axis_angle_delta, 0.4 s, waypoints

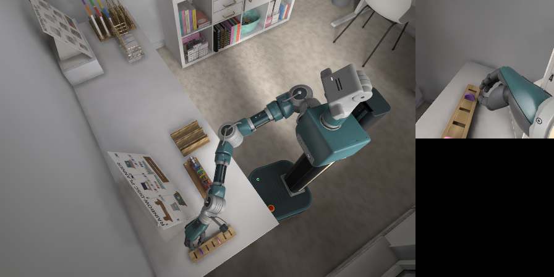R 672 214 821, 14 42 -90, 96 15 22, 13, tips 14 33 124, 23 61 126, 6 61 125, -10 40 66, -22 39 60. Base. Camera 633 310 1990, -13 -44 -89, -95 32 -1

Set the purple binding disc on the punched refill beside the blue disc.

position: -0.9 2.1 -1.2; middle: 0.0 -0.1 0.0; little: 0.0 0.0 0.0
base: 0.0 0.0 0.0
